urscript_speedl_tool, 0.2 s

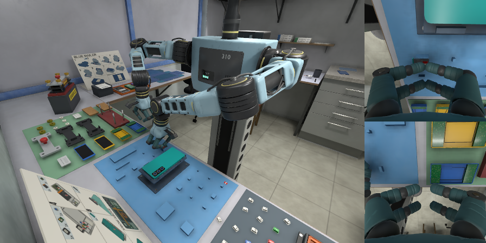R -184 435 728, 0 100 -1, -74 1 67, 15, tips 19 -16 109, 19 16 109, -19 16 109, -19 -15 109. L -100 490 597, -10 99 10, -67 0 -74, 0, tips 19 7 109, 19 -8 109, -19 -6 109, -19 7 109. Base. Camera 506, 0 52 86, 100 0 0

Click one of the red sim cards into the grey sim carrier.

speedl(in_tool([0.000, 0.000, 0.000, 0.00, 0.00, 0.00]), a=5) # right
rq_move(221) # right
set_thumb([0.000, 0.000, 0.000]) # right
set_index([0.000, 0.000, 0.000]) # right
set_middle([0.000, 0.000, 0.000]) # right
set_ring([0.000, 0.000, 0.000]) # right
speedl(in_tool([-0.001, -0.001, 0.010, 0.01, -0.01, 0.00]), a=5) # left
rq_move(255) # left
set_thumb([0.000, 0.000, 0.000]) # left
set_index([0.000, 0.000, 0.000]) # left
set_middle([0.000, 0.000, 0.000]) # left
set_ring([0.000, 0.000, 0.000]) # left
set_base([0.000, 0.000, 0.00])
